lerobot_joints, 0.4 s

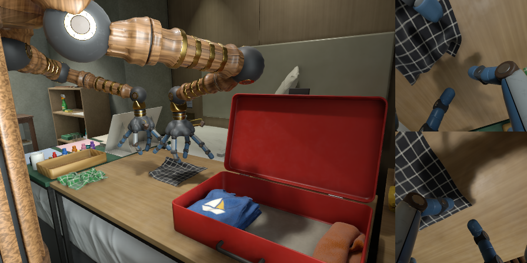R joints 25 82 -106 103 77 -76 -115, 610 0 124, 1 0 -100, -96 -27 -1, 41, tips 0 -30 179, 146 0 157, 0 30 179, -144 0 160. L joints 55 84 -111 114 75 -74 82, 590 250 122, 0 0 -100, -94 -34 0, 40, tips 0 30 179, 146 0 157, 0 -30 179, -146 0 158. Torso joints 397. Base. Camera -184 -768 502, 75 63 -23, 64 -77 -4
{"right_j1.pos": 24.6, "right_j2.pos": 81.6, "right_j3.pos": -106.4, "right_j4.pos": 102.7, "right_j5.pos": 76.9, "right_j6.pos": -75.9, "right_j7.pos": -114.6, "right_grip.pos": 21, "right_thumb_x.pos": 0.0, "right_thumb_y.pos": -30.2, "right_thumb_z.pos": 178.9, "right_index_x.pos": 145.8, "right_index_y.pos": -0.1, "right_index_z.pos": 157.2, "right_middle_x.pos": -0.1, "right_middle_y.pos": 30.0, "right_middle_z.pos": 178.8, "right_ring_x.pos": -143.8, "right_ring_y.pos": 0.0, "right_ring_z.pos": 159.6, "left_j1.pos": 54.9, "left_j2.pos": 83.8, "left_j3.pos": -110.7, "left_j4.pos": 114.4, "left_j5.pos": 74.8, "left_j6.pos": -73.7, "left_j7.pos": 82.5, "left_grip.pos": 21, "left_thumb_x.pos": 0.0, "left_thumb_y.pos": 30.0, "left_thumb_z.pos": 178.9, "left_index_x.pos": 146.2, "left_index_y.pos": 0.2, "left_index_z.pos": 157.3, "left_middle_x.pos": -0.2, "left_middle_y.pos": -29.7, "left_middle_z.pos": 179.0, "left_ring_x.pos": -145.8, "left_ring_y.pos": 0.0, "left_ring_z.pos": 157.6, "t1.pos": 397.1, "forward.pos": 0.0, "left.pos": 0.0, "turn_left.pos": 0.0}

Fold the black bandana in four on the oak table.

{"right_j1.pos": 25.3, "right_j2.pos": 80.9, "right_j3.pos": -107.0, "right_j4.pos": 105.2, "right_j5.pos": 76.0, "right_j6.pos": -75.9, "right_j7.pos": -111.5, "right_grip.pos": 21, "right_thumb_x.pos": 0.0, "right_thumb_y.pos": -30.9, "right_thumb_z.pos": 179.1, "right_index_x.pos": 145.9, "right_index_y.pos": -0.1, "right_index_z.pos": 157.1, "right_middle_x.pos": -0.1, "right_middle_y.pos": 29.8, "right_middle_z.pos": 178.8, "right_ring_x.pos": -147.1, "right_ring_y.pos": 0.0, "right_ring_z.pos": 156.3, "left_j1.pos": 55.5, "left_j2.pos": 84.0, "left_j3.pos": -111.9, "left_j4.pos": 116.6, "left_j5.pos": 73.9, "left_j6.pos": -73.1, "left_j7.pos": 79.0, "left_grip.pos": 21, "left_thumb_x.pos": 0.0, "left_thumb_y.pos": 29.8, "left_thumb_z.pos": 178.8, "left_index_x.pos": 146.4, "left_index_y.pos": 0.3, "left_index_z.pos": 157.7, "left_middle_x.pos": -0.2, "left_middle_y.pos": -30.1, "left_middle_z.pos": 179.1, "left_ring_x.pos": -146.5, "left_ring_y.pos": 0.0, "left_ring_z.pos": 157.0, "t1.pos": 397.0, "forward.pos": 0.1, "left.pos": 0.1, "turn_left.pos": 0.0}
